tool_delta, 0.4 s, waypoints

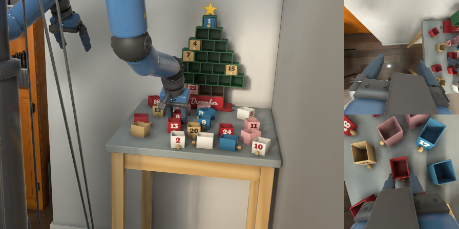R 37 473 1493, 13 88 46, 96 0 -26, 40. L -336 246 1578, 19 87 46, 92 0 -38, 94. Base. Camera 1259, 1 30 95, 100 -4 0

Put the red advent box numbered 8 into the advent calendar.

R564510437502500498494 L500500500 B500500500
